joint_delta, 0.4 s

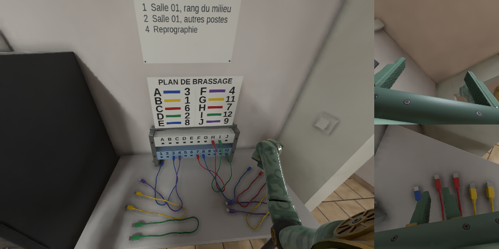R joints 13 19 36 95 31 -112 72, 364 -611 908, 13 -43 -89, -96 -27 -1, 24. L joints -20 14 24 133 -143 -80 -82, 219 348 1301, 0 -14 99, -90 -44 -6, 110. Torso joints 408. Base. Head -25 32. Camera 125 -38 1467, 77 -36 -53, -42 -91 0

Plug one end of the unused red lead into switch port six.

R499502497489493514503500 B500500500
